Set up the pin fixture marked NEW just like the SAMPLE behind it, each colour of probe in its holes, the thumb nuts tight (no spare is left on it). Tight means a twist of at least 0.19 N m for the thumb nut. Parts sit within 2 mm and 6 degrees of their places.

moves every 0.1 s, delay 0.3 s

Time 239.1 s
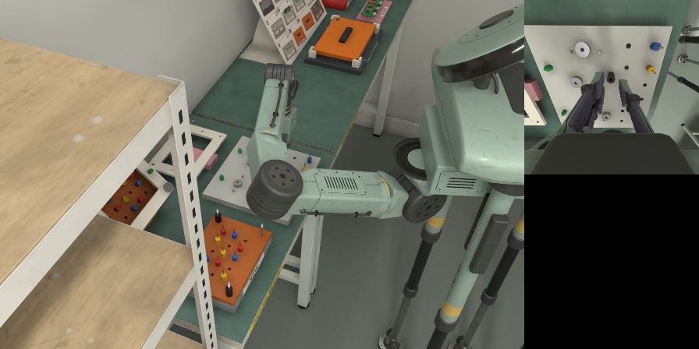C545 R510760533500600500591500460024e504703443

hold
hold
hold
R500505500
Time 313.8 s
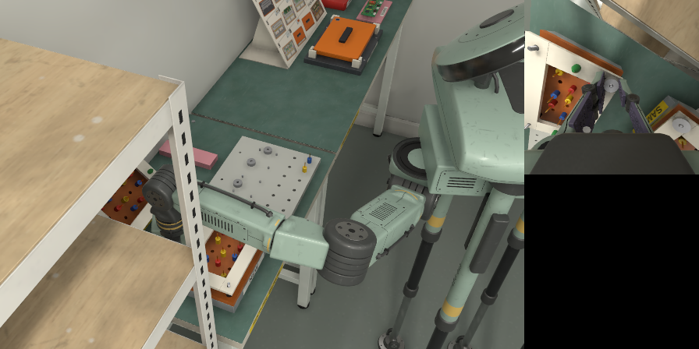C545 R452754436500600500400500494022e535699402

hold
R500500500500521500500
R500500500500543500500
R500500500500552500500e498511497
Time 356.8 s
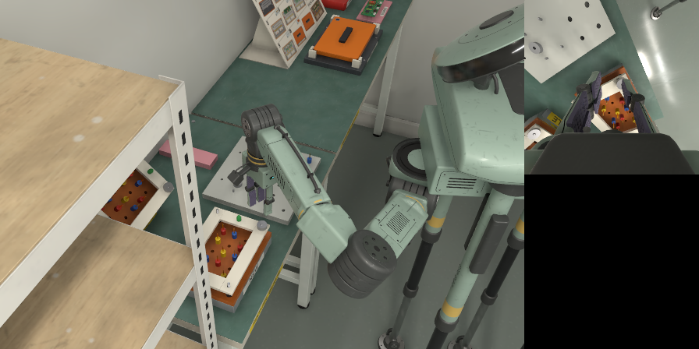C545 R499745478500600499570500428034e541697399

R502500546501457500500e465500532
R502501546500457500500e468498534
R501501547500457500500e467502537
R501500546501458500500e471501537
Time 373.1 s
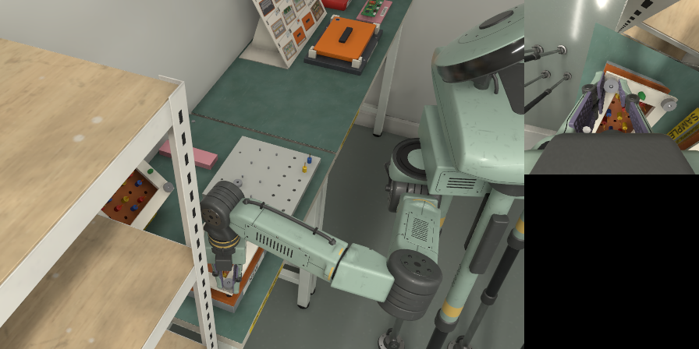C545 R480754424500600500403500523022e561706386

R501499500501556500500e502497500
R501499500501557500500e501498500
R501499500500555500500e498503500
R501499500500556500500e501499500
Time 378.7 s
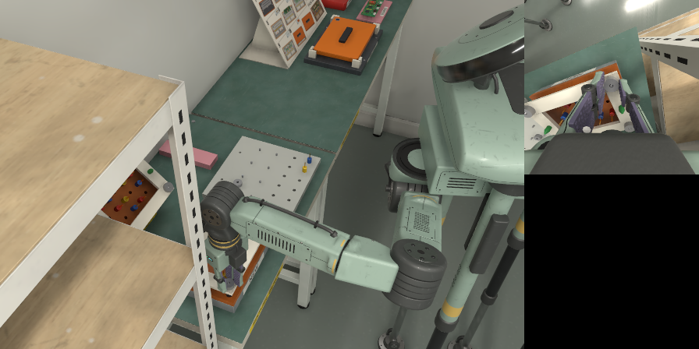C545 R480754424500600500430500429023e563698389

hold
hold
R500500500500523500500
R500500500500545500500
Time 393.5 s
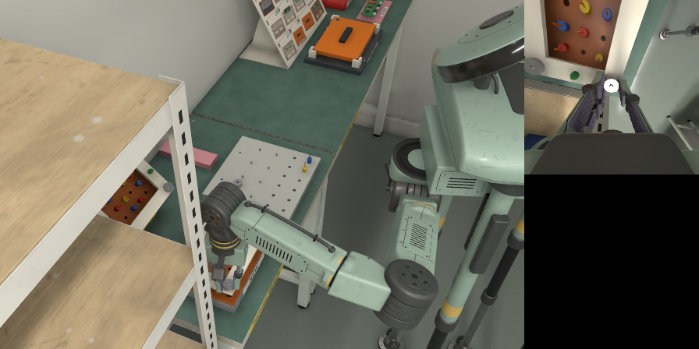C545 R480754424500600500597500474022e560710386

R500500500500520500500e500499500
R500500500500493500500e500500500
hold
hold
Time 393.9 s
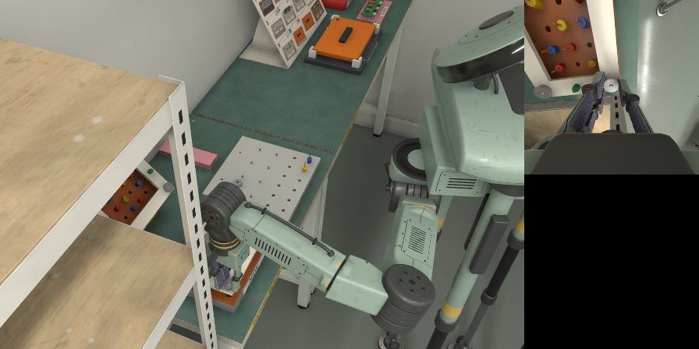C545 R480754424500600500582500442022e559711385

hold
hold
R500500500500499500512
hold
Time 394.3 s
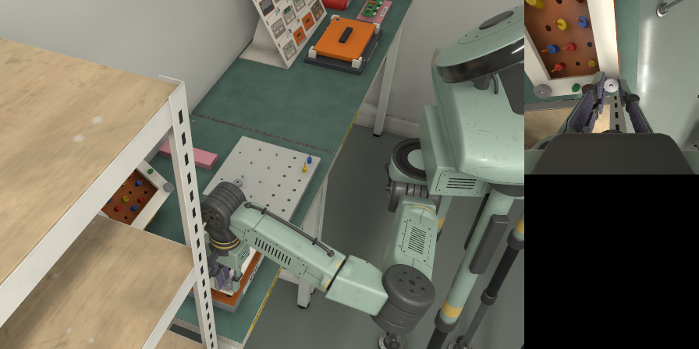C545 R480754424500600500586500449022e559712385

hold
hold
hold
hold
R500498500
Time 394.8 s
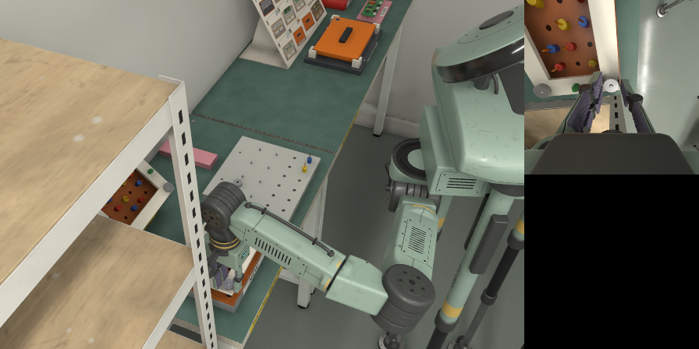C545 R480754424500600500587500450034e559712385

R500492500
R500484504
R500478513500499500500
R500478526500497500497e489483509
R500487540500495500500e484483511
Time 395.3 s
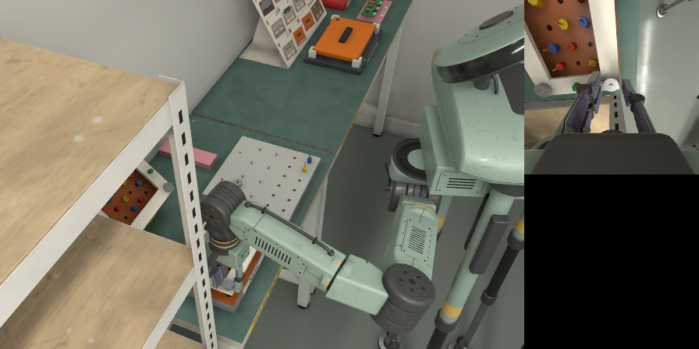C545 R480752424500600500587500450034e559710386

R500495550500494500500e479486513
R500500553500494500500e476489514
R501501555500494500500e474489516
R501500554501493500500e474488518
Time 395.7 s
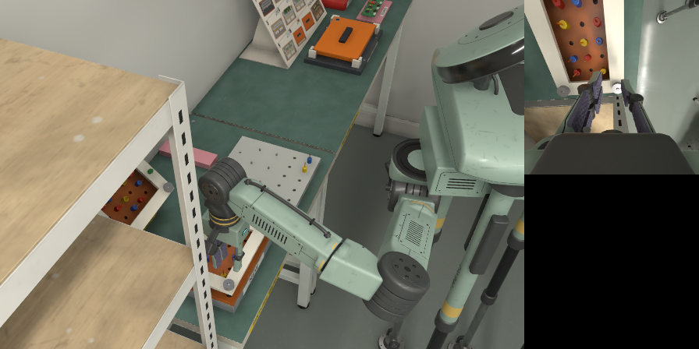C545 R480745437500600500589500454031e553704390

R501500554501493500500e473487521
R500500554501494500500e472488523
R500500554501494500500e471489526
R500500554501494500500e468495527
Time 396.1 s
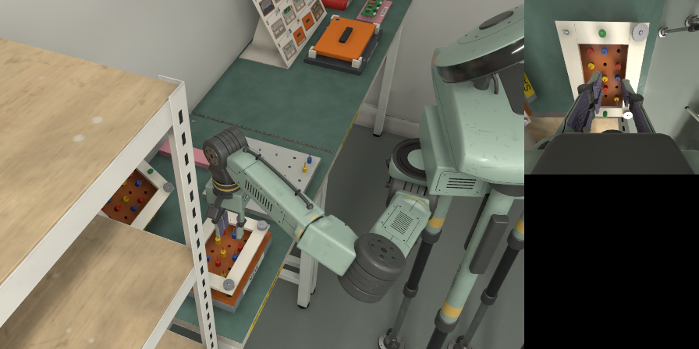C545 R481745459500600500593500463031e542699398

R500500553501494500500e464505528
R500500553501494500500
R500500553500494500500
R501500553500494500500e469503536
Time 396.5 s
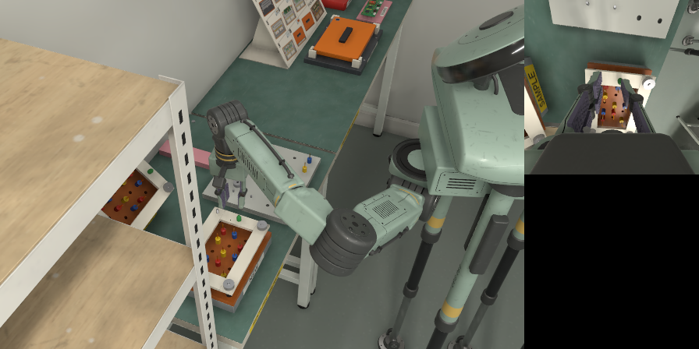C545 R481745482500600500596500472031e528697409

R501502550501494501500e471508535
R500509541501494501500e478507529
R500516533500495500500e484505523
R500525520e489508513
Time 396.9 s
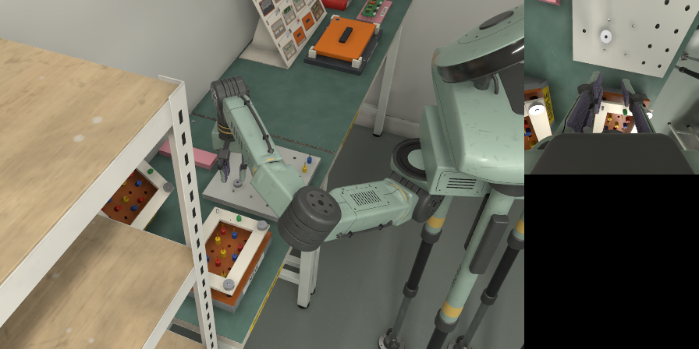C545 R481745504500600500598499480031e516698424

R500531510e492513504
R500533504e495515497
R500528501e497513496
R500520500e498509497
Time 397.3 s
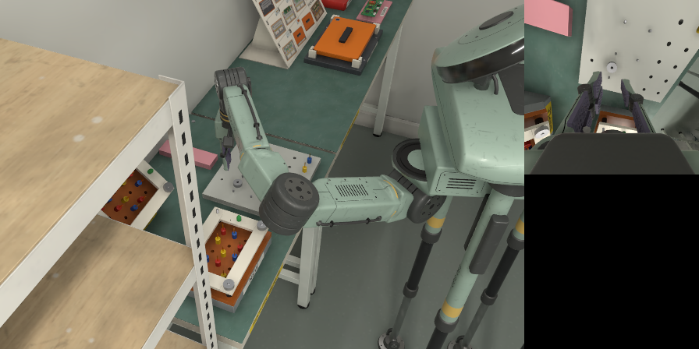C545 R481753516500600499599500486031e510701431

R500511499
hold
R500501500
hold
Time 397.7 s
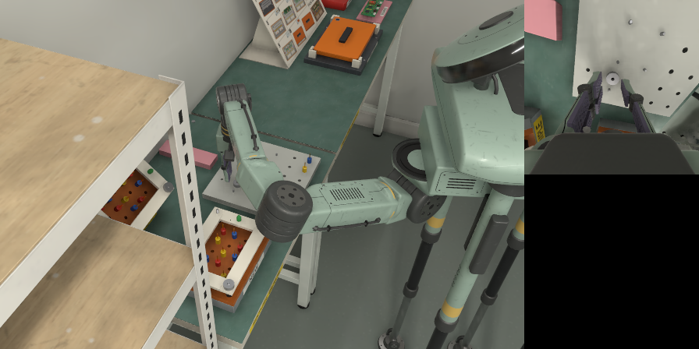C545 R482763517500600500599500485031e509705431

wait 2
R501505500
R502510501
R502512501
R501510500
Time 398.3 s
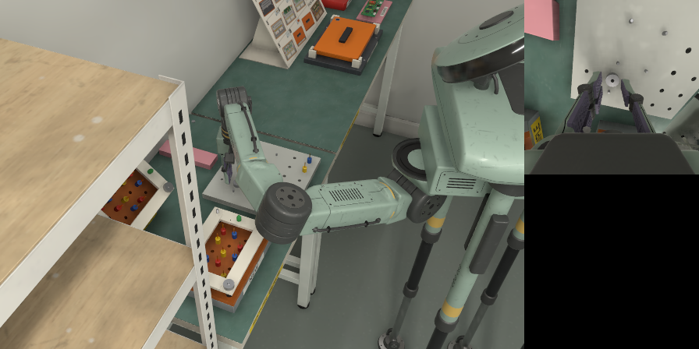C545 R482764516500600500599500485031e509706430

R500506499
hold
R500500500
R500500500500500500469
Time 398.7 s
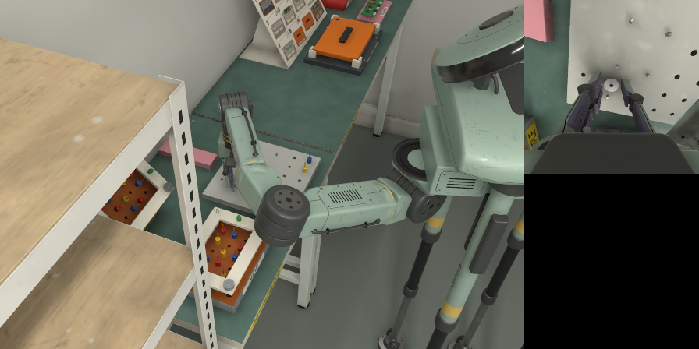C545 R482768517500600500599500485031e508708430

hold
hold
hold
hold
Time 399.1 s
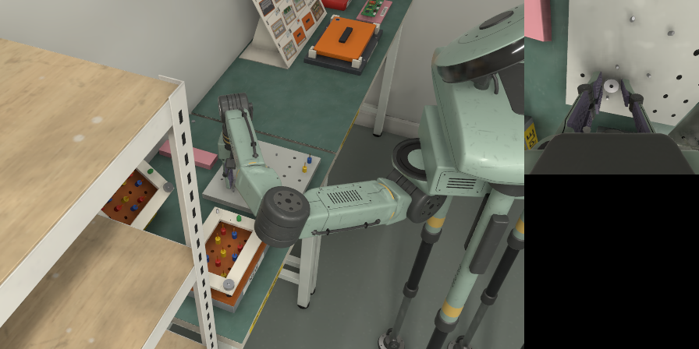C545 R482769517500600500599500485028e508708430

hold
hold
hold
hold
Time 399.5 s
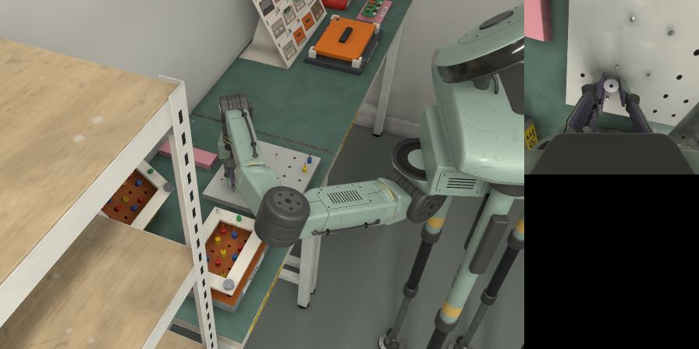C545 R482769517500600500599500485023e508708430

hold
R500493500
R500484500e503490500
R500470500e505484501
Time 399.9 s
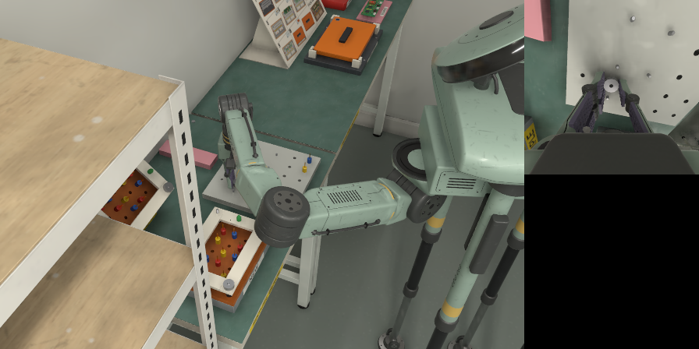C545 R482769517500600500599500485022e508708430

R500461499e506482501
R498456494e509480498
R497459488500497500500
R496473486500482500500
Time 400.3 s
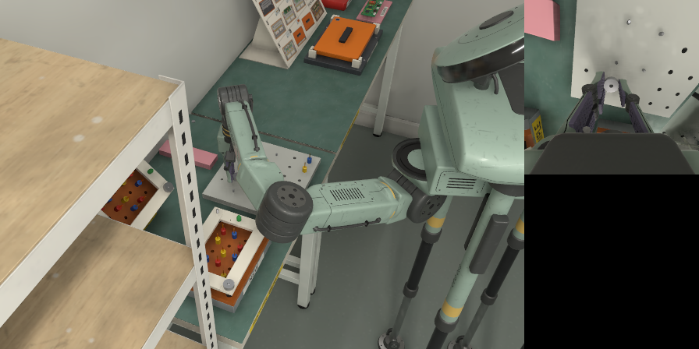C545 R482758516500600500599500486022e510703431

R496487488500467500500e504499493
R496495488500459500500e504501493
R496497488500458500500e508494492
R496498484500457500500e507499490
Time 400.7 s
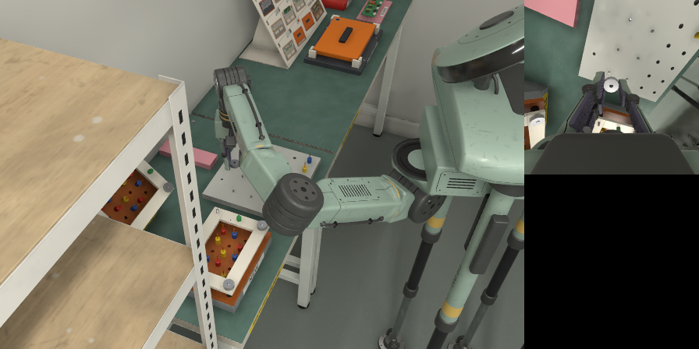C545 R481746511500600500600500510022e513697428

R495498483500458499500e506503488
R494500481500458499500
R494500480500457500500e508499489
R495500481500457500500e507504487
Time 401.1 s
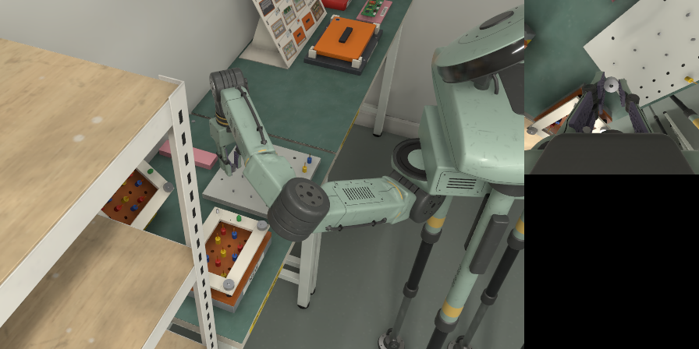C545 R479745505500600500576500565022e516698424

R495500481500457500500
R494500480499457500500
R495500480499458500500e508501489
R494500481500457500500e507504489
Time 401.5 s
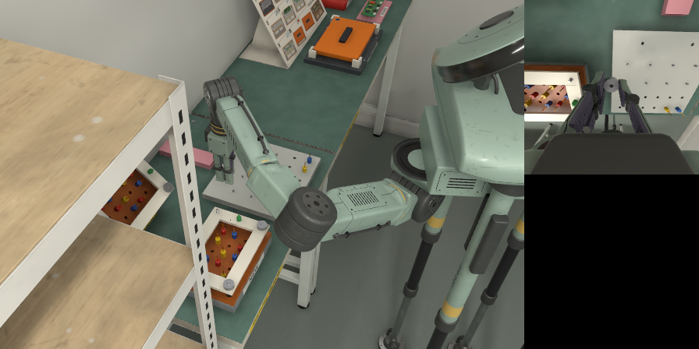C545 R476745497500600500524500597022e520697419

R494500481500457500500e511497490
R494500480500457500500e509501490
R495500481500458500500e507504490
R495500482500458500500
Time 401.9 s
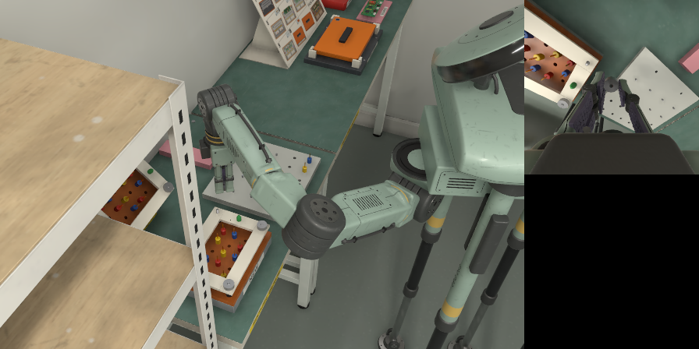C545 R474745489500600500463500593022e523697415

R496501484500461500500
R496504487500469500500e505502493
R496509490500480500500e500512493
R498512494500490500500e498514494
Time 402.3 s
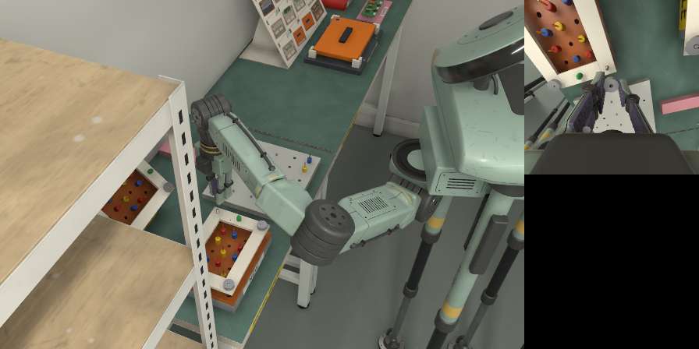C545 R472745482500600500417500556022e527696411

R500511498
R501507500
R500503500
hold
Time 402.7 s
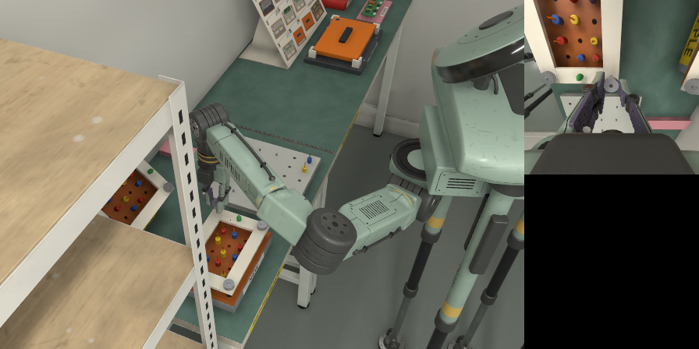C545 R471749479500600500408500539022e527701408

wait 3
R500501500
R500502500
R500504500
R500505500
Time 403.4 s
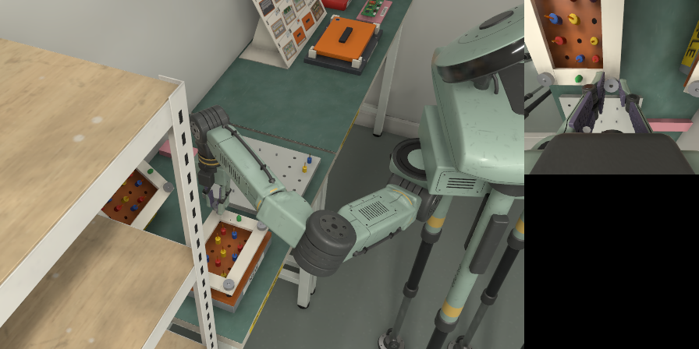C545 R471750479500600500408500540022e527701408

R500506500
R500505500
R500505500
R500504500
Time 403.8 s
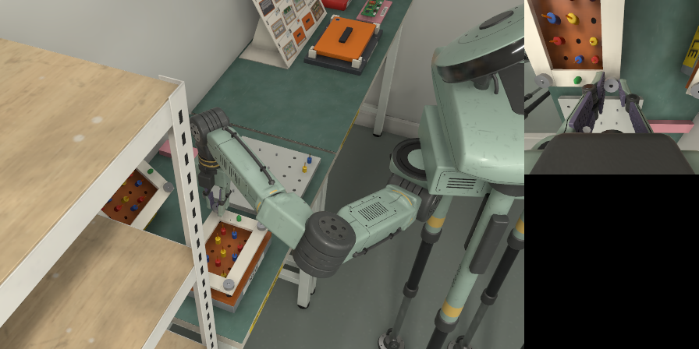C545 R471752479500600500408500540022e526702408

hold
hold
R500501500500521500500
R500501500500542500500e496512499
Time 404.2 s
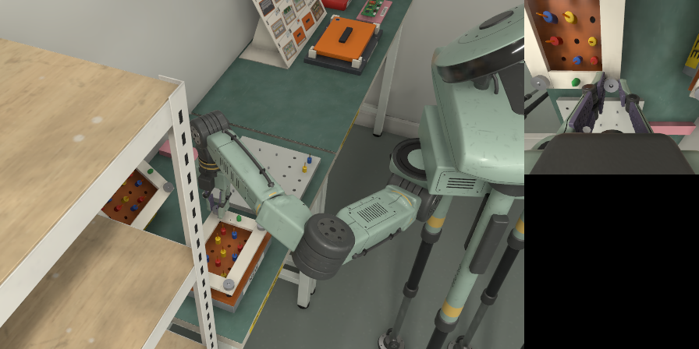C545 R471753479500600500408500540022e526703408

R500501500500553500500
R500501500500553500500
R500501500500553500500e495513500
R501501500500554500500e500502499
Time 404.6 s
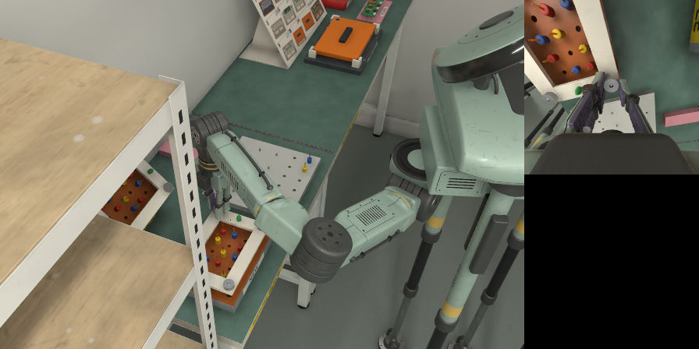C545 R471753479500600500437500577022e525707408

R501501500500553500500e502497499
R500501500500554500500
R500501500500553500500e501500499
R500501500500553500500e503494499
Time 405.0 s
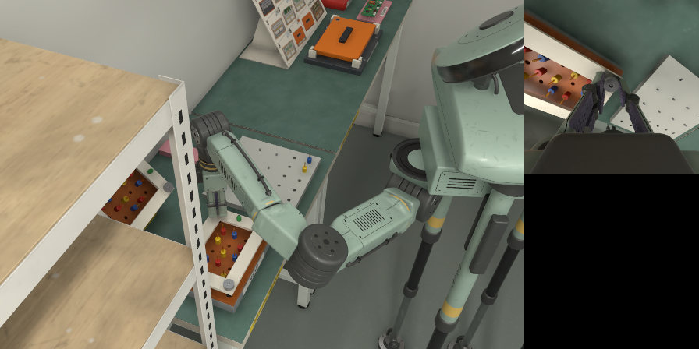C545 R471753479500600500508500600022e524709408

R500501499500554500500
R500501499500552500500e500502499
R500501499500553500500e502497499
R500501500500553500500
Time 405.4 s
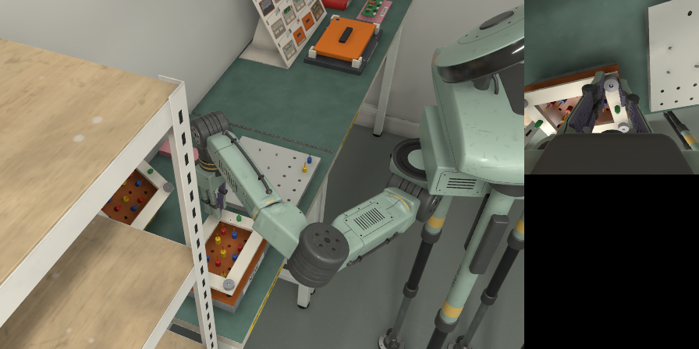C545 R471753479500600500575500567022e524710408

R500501500500553500500e499506499
R500501500500554500500e502497499
R500501499500554500500e502497499
R500501499500553500500e500503499
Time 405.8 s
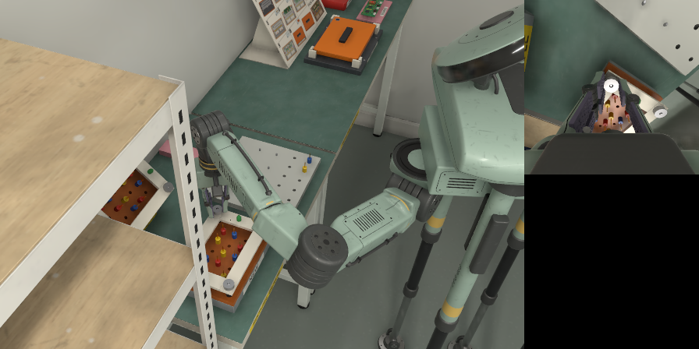C545 R471753479500600500600500497022e524711407

R500501500500554500500e502497499
R500501500500553500500
R500501500500553500500e499505499
R500501500500553500500e502497499
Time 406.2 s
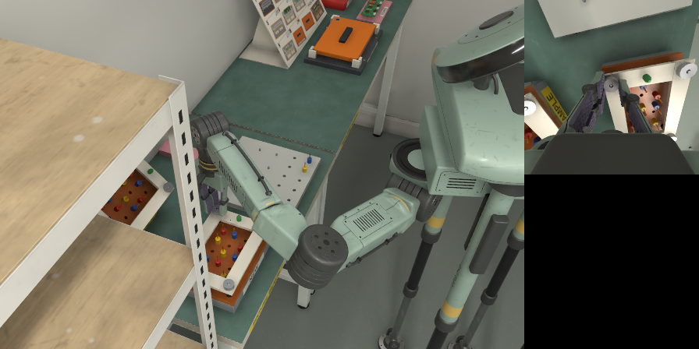C545 R471753478500600500569500428022e524709407

R500501500500554500500e501498500
R500501500500552500500e498507500
R500501500500554500500
R500501500500551500510e495512501
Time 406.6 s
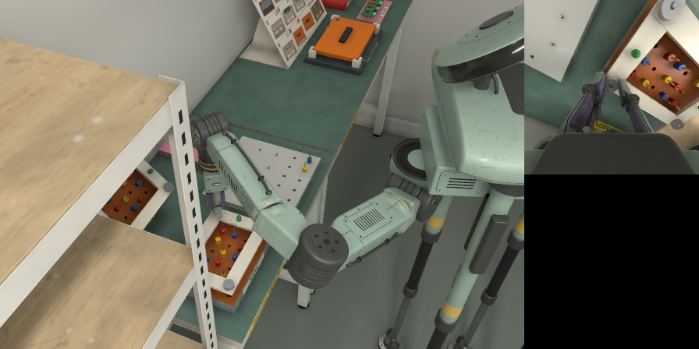C545 R471753478500600500501500400022e524710407

R500501500500534500500
R500501500500513500500
R500500500500482500500
R500499500500458500500e503490500
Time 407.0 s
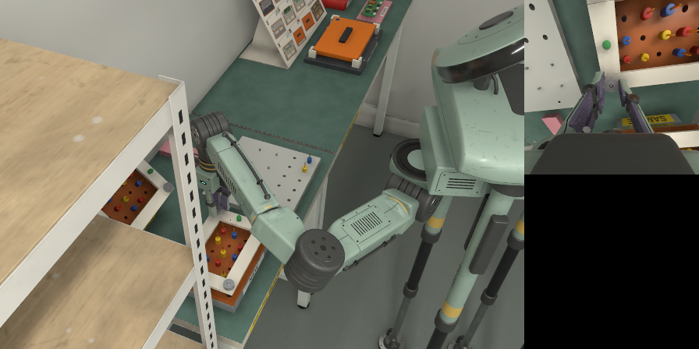C545 R471754478500600500439500421028e523714407

R500499500500446500500e506484499
R500500500500444500500
R500500500500444500500e506485500
R500500500500443500500
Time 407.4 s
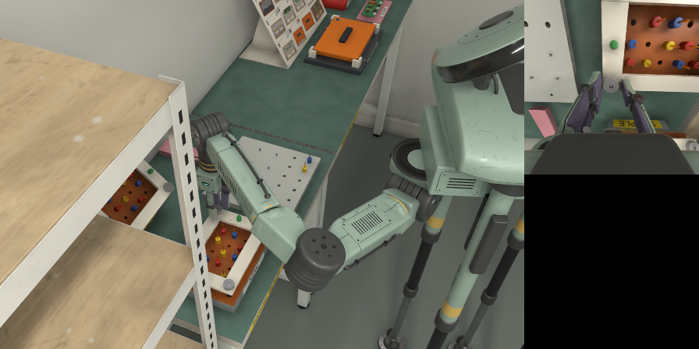C545 R471754478500600500481500402032e524711407

R501499500500444500500e507483500
R500499500501444500500
R500500500500443500500e507481502
R500500500500443500500e504490501
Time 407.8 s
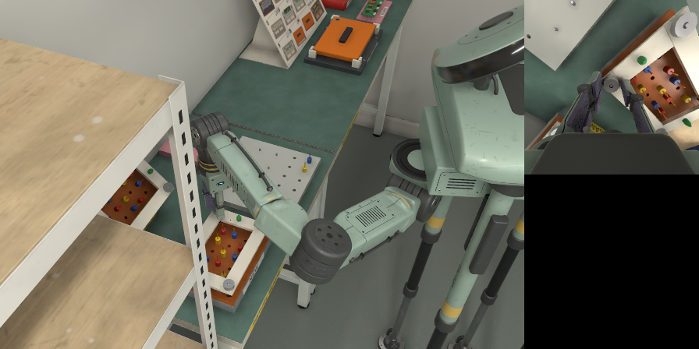C545 R471754479500600500557500418032e526705408

R500500501500444500500
R500500500500444500500e501499500
R500500500500443500500e499503500
R500500500500445500500
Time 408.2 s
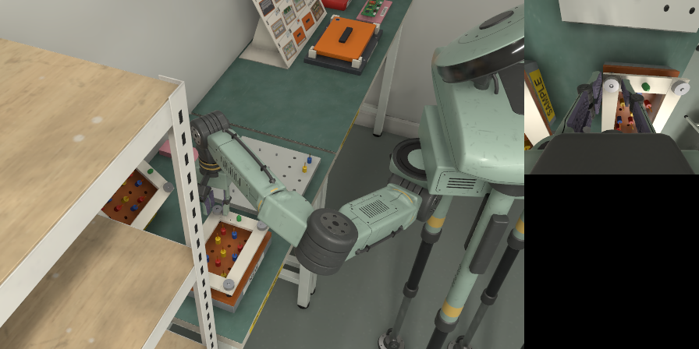C545 R471754479500600500599500485032e527700408

R500500500500444500500e499503499
R500499500500443500500
R500500501500444500500e499502500
R500500500500444500500e499501500
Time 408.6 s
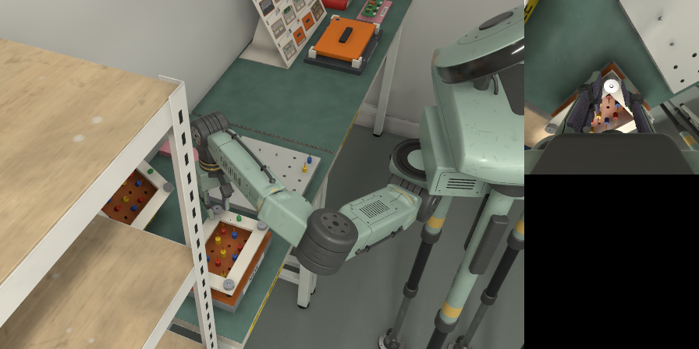C545 R471753478500600500579500561032e527700408

R500500500501444500500
R499500500500444500500e499502500
R500500500500444500500
R500500500500444500500e499504499
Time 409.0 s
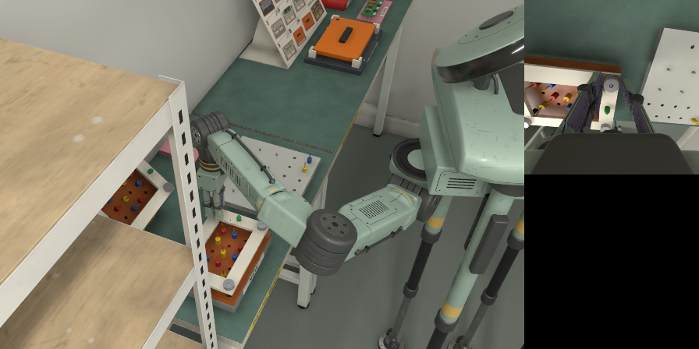C545 R471753479500600500511500599032e527700408

R500499500500442500500
R500500500500445500500e499502500
R499500500500444500500e500501500
R500500500500444500500
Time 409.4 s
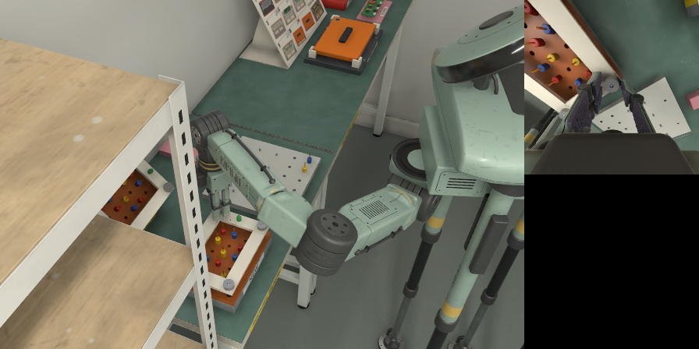C545 R471753479500600500435500576032e527700408

R500500500500443500500
R500500499500447500483e502496500
R500500499501464500500
R500500500501484500500
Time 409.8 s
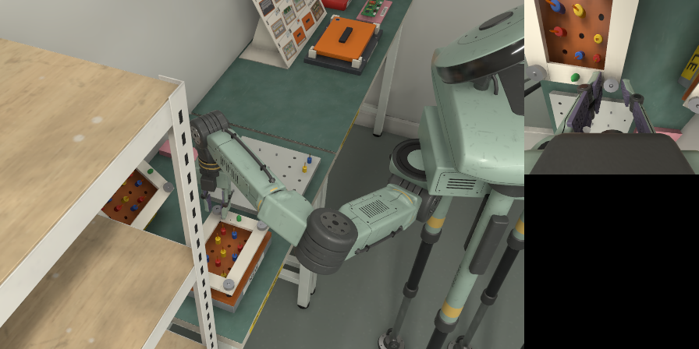C545 R471753479500600500400500506032e528698409

R500500500500495500500
hold
hold
R500500500500523500500
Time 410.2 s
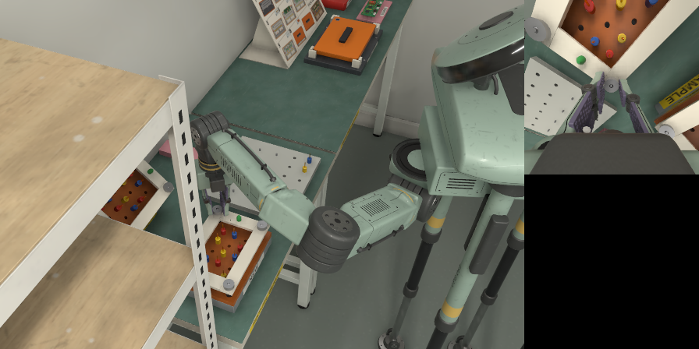C545 R471753479500600500404500472023e528698409

R500500500500545500490
R500500500500555500500
R500500500500556500500e493517499
R500500500500556500500
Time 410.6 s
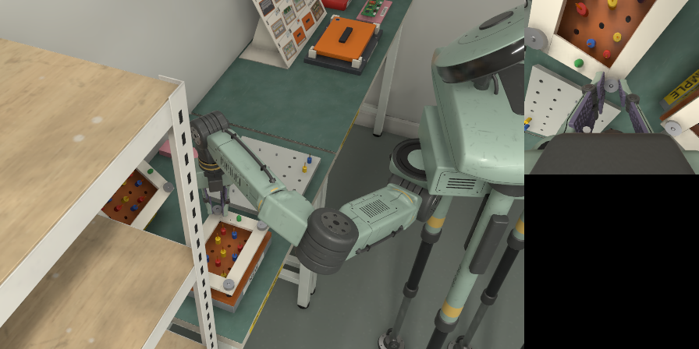C545 R471753479500600500400500502022e527702408

R500500500500556500500e495514499
R500500500500557500500
R500500500500556500500e500500500
R500500500500555500500e502497499
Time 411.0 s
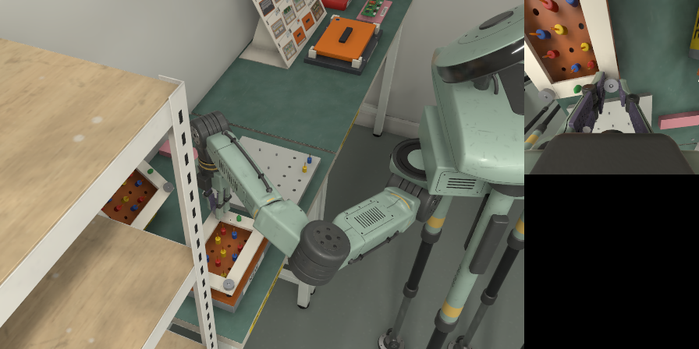C545 R471753479500600500433500574022e524709408

R500500500500556501500
R500500500500557500500e501499499
R500500500500556500500e502497499
R500500500500555500500e501500499
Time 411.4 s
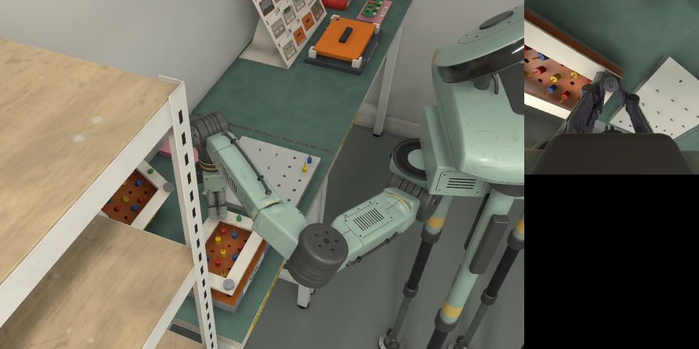C545 R471753479500600500506500600022e523711408

R500500500500555500500e502495500
R500500500500555500500
R500500499500555500500e500503499
R500499500501557500500e502497499
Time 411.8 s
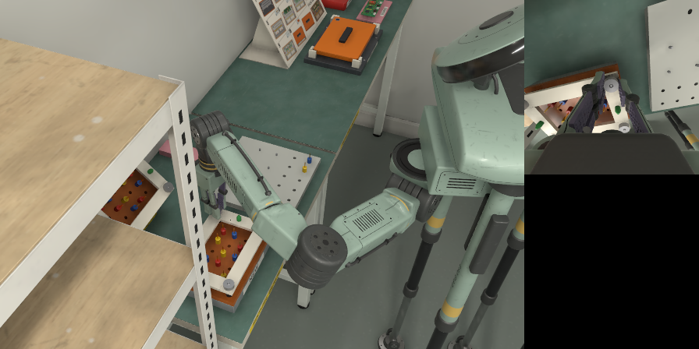C545 R471754479500600500577500564022e524709408

R500500500500557500500e501499499
R500499500500556500500e499505499
R500499500500557500500e501498500
R500499500500555500500e501500499
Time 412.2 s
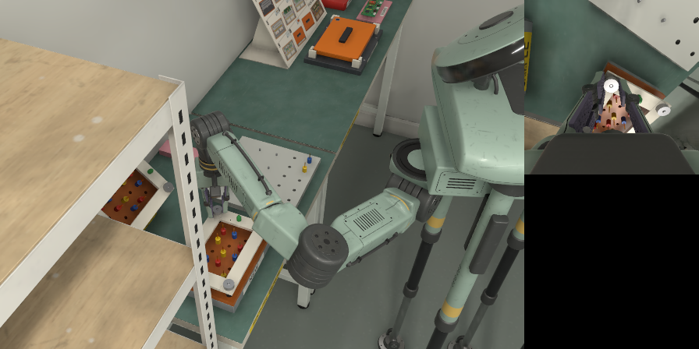C545 R471754479500600500600500490022e524710407

R500499500500555500500e499503500
R500499500500556500500e501497500
R500499500500556500500e501499499
R500499500500556500500e499503500
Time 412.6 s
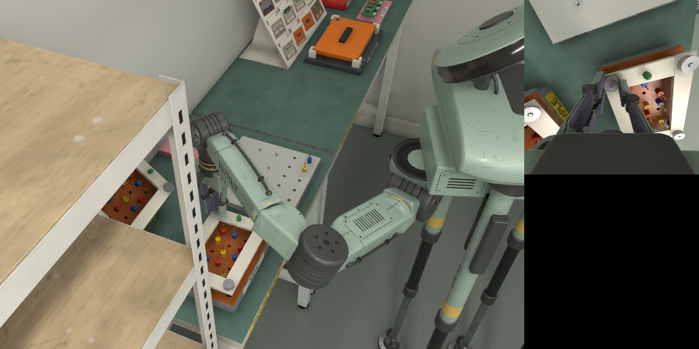C545 R471754478500600500561500421022e524711407

R500499500500557500500e501498500
R500499500500556500500e500500500
R500499500500553500510e498506500
R500499500500535500500
